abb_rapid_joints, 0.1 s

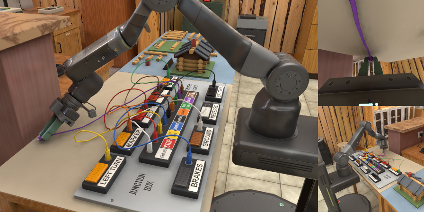R joints -13 64 59 65 34 89, 761 246 24, 45 62 -64, -81 59 0, 13. Torso joints 369. Base. Camera 181 868 532, 26 -85 -46, -95 -30 0
MoveAbsJ [-12.6,63.6,58.8,65.5,34.2,89.4], vmax, fine, tool0;
g_MoveTo 13.5;
Set_torso [369.1];
Set_base [0.0,0.0,0.0];

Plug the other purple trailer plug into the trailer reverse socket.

MoveAbsJ [-12.5,59.5,61.6,61.9,34.9,93.1], vmax, fine, tool0;
g_MoveTo 0.3;
Set_base [-0.2,0.0,0.0];
